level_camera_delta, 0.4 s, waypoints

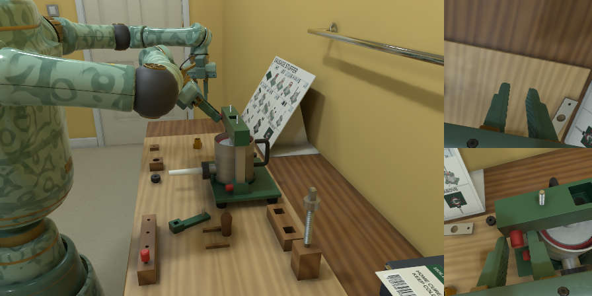R -21 292 907, 70 71 11, 15 0 -99, 25. L -78 326 1223, 1 100 0, 99 -1 13, 22. Base. Camera 485, 0 39 92, 100 1 0

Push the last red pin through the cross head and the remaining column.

R482484493498498502500 L500500500 B500500500
